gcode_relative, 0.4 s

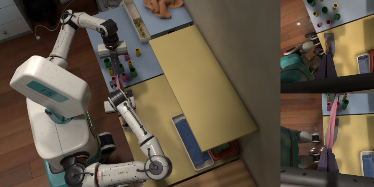R 290 22 226, 1 25 -97, 98 -19 -4, 3. L 335 213 267, -9 -23 -97, 98 -18 -4, 2. Base. Camera 267 -600 1515, 9 46 -88, 93 -35 -9

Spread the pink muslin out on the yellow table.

T1 G91 G1 X-10.4 Y1.5 Z2.5 A0.2 B1.8 C1.4 S4.1
T2 G91 G1 X-19.6 Y4.0 Z-1.4 A0.3 B1.7 C1.3 S4.9
